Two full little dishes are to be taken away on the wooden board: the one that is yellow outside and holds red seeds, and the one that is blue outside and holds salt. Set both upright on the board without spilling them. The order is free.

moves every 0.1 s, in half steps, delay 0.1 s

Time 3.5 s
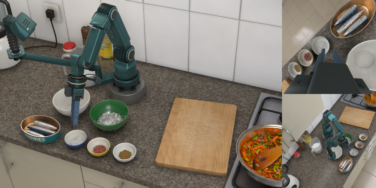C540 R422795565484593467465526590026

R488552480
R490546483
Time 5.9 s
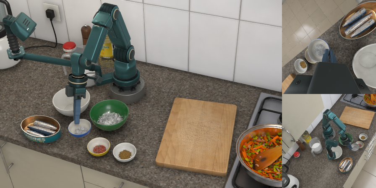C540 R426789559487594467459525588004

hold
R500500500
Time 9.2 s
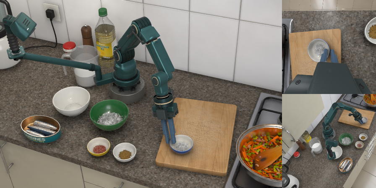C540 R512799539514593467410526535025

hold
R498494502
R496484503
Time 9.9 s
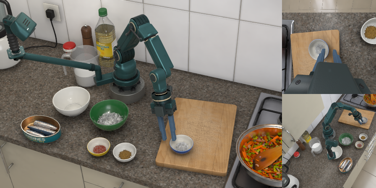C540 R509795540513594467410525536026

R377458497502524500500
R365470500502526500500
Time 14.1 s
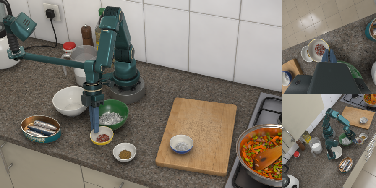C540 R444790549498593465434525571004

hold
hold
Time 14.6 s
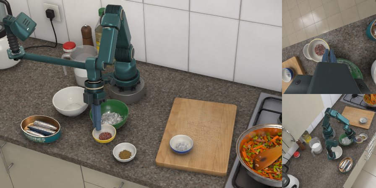C540 R446789549499593464432525569004

R546482504500486500500
R569482508500478500500
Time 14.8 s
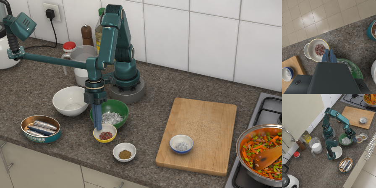C540 R447788549499593464431525568004

R599484514500470498500
R621490517500462498500
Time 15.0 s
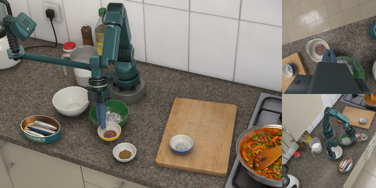C540 R452787550501594465428525565004

R639496521500458498500
R646498526500456498500
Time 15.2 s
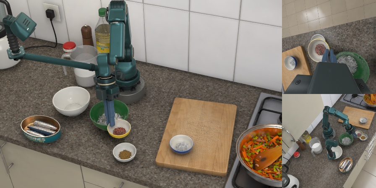C540 R461786551504594465422525557004

R648500528500456498500
R647500532500456498500
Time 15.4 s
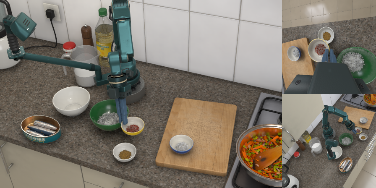C540 R473786553508594466415525547004

R647502534500456498500
R645504538500458496500
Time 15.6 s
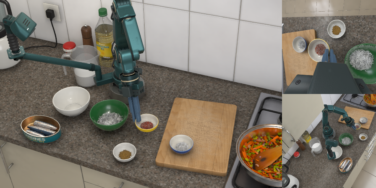C540 R485786555512594467410524536004

R639514537500460496500
R625522535500464496500
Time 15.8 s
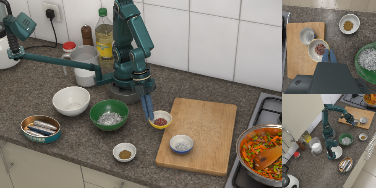C540 R497786558516594469406524525004

R603536531500470498500
R579546526500478498500
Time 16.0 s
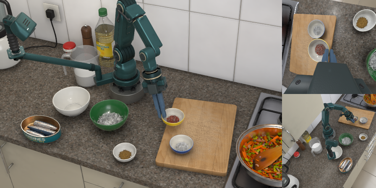C540 R508787561520594471404525515004

R552552518
R529552512500494498500
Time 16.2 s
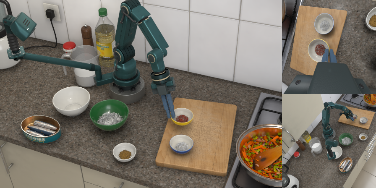C540 R515791563522594472403525508004

R511540505
R504528502
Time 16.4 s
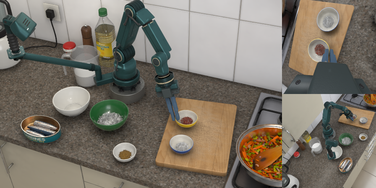C540 R518795565523593473403525505004

R502516502
hold
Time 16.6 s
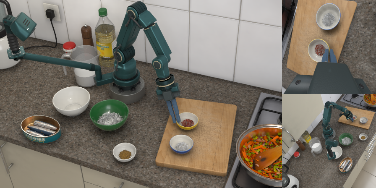C540 R519798565523593473403525505004

hold
R500500500
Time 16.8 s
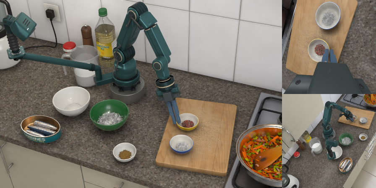C540 R519799565523593473403526505004

hold
hold
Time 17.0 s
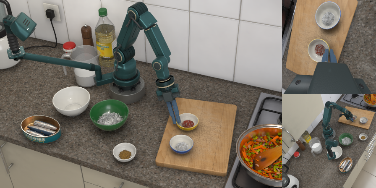C540 R519799565523593473404526505004

hold
R500500500500500500540
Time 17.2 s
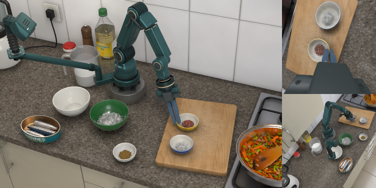C540 R519799565523593473403526505004

R500500500500500500540
R500500500500500500538
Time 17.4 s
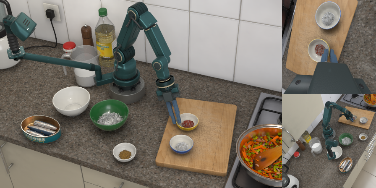C540 R519799565523593473403526505024

hold
R498494502
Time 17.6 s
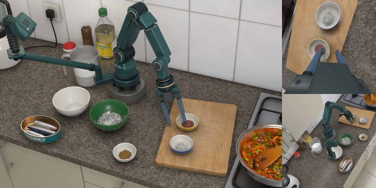C540 R519799565523593473403526505046

R496484503
R491460509
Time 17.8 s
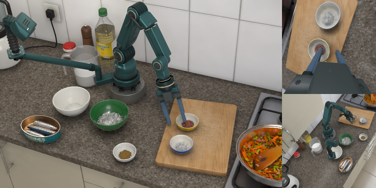C540 R519799565523593473403526505046

R484430516
R481408524
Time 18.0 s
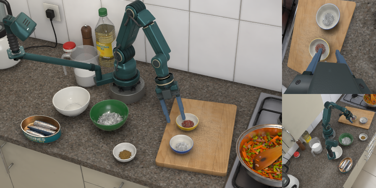C540 R518795566523593473403526505046

R479398526
R483410524
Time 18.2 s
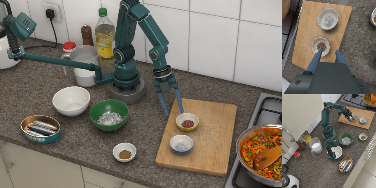C540 R516787568524593473404526505046

R486432518
R491458511
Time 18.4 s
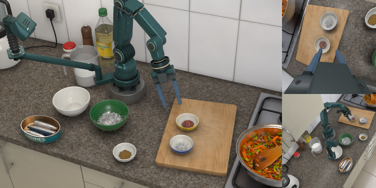C540 R515779570524593473404526505046

hold
hold
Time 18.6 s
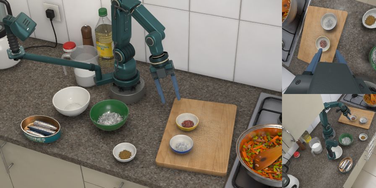C540 R514777571524593473404526505046

R500498500
hold
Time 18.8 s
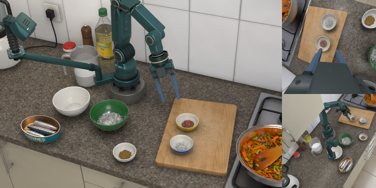C540 R514776571523593473403526505046

hold
hold
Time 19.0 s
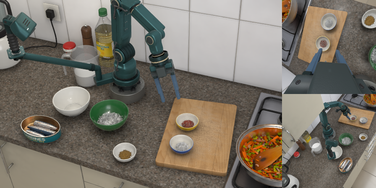C540 R514776571523593473403526505046

hold
hold
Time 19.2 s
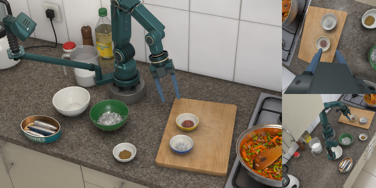C540 R514776571523593473403526505046

hold
hold
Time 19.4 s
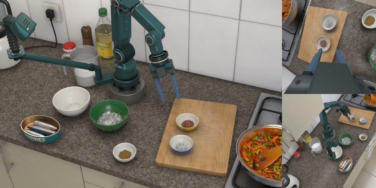C540 R514776571523593473403526505046

done
